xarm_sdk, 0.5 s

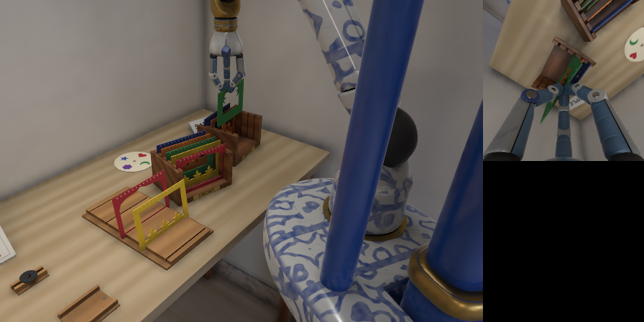R 549 94 1004, -5 -3 -100, 79 61 -5, 0, tips 0 -9 147, 8 5 146, -5 4 146. Base. Camera -406 488 1386, 78 -36 -51, -40 -91 4
arm.set_servo_cartesian([548.7, 93.6, 1004.0, -176.9, -0.3, 127.9])
arm.set_gripper_position(2)
arm.move_thumb(0.0, -8.5, 147.0)
arm.move_index(7.8, 4.5, 145.8)
arm.move_middle(-5.4, 4.3, 146.2)
base.move(0.0, 0.0, 0.0)

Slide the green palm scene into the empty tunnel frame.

arm.set_servo_cartesian([547.9, 93.3, 946.5, -180.7, -0.6, 128.0])
arm.set_gripper_position(0)
arm.move_thumb(0.0, 1.9, 141.6)
arm.move_index(-1.2, -0.5, 139.8)
arm.move_middle(4.6, -2.7, 139.2)
base.move(0.0, 0.1, 0.0)
